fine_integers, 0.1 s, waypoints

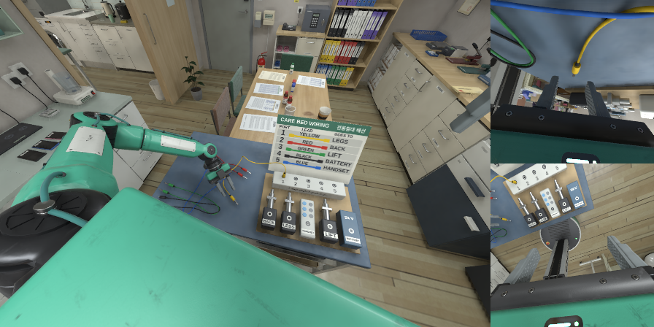R 437 -245 588, 0 0 -100, 0 -100 0, 110. L 431 258 52, -33 -62 -71, 88 -47 0, 44. Base. Head 24 52. Camera 124 31 744, 56 25 -79, 41 -91 0
43739,-24510,58784,-31413,5,45,11000,43122,25763,5206,22163,13383,-9185,4357,0,0,0,4200,9073

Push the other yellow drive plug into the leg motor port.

43759,-24530,58796,-31409,4,28,11000,43002,25052,4806,22325,13272,-9084,2157,29,-29,5,4180,9073
